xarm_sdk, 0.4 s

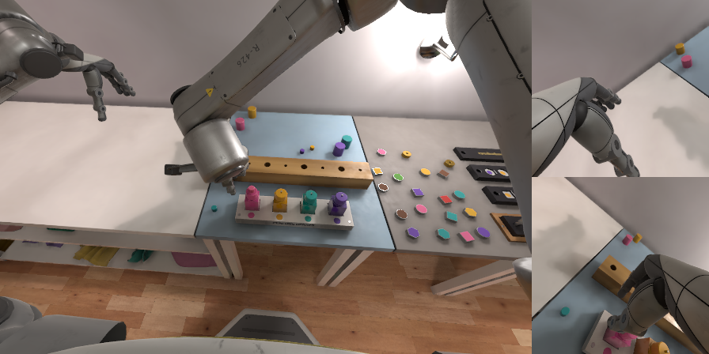R 460 118 113, 0 0 -100, 100 5 0, 20, tips 14 25 135, 16 76 136, 7 47 80, -11 43 71. L 608 441 235, 0 0 -100, -100 0 0, 104, tips 9 10 133, 25 -112 135, 6 -113 135, -11 -113 131. Base. Camera 131 9 538, 64 5 -77, 7 -100 0
right.set_servo_cartesian([460.0, 118.3, 112.5, -179.8, 0.3, 93.1])
right.set_gripper_position(167)
right.move_thumb(14.3, 25.0, 135.1)
right.move_index(16.0, 76.4, 135.7)
right.move_middle(7.0, 46.8, 79.6)
right.move_ring(-10.6, 43.1, 71.1)
left.set_servo_cartesian([607.6, 440.9, 234.9, 179.9, 0.0, -90.0])
left.set_gripper_position(850)
left.move_thumb(8.8, 9.9, 133.1)
left.move_index(24.9, -112.5, 134.8)
left.move_middle(6.5, -112.6, 135.3)
left.move_ring(-11.4, -113.2, 131.3)
base.move(0.0, 0.0, 0.0)

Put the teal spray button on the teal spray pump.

right.set_servo_cartesian([441.4, 172.6, 56.6, -179.8, 0.0, 95.2])
right.set_gripper_position(161)
right.move_thumb(14.9, 25.4, 134.3)
right.move_index(16.0, 75.6, 135.9)
right.move_middle(6.9, 47.1, 79.2)
right.move_ring(-10.6, 43.0, 70.7)
left.set_servo_cartesian([608.4, 441.0, 234.1, 179.9, 0.0, -90.0])
base.move(-0.1, -0.1, 0.0)
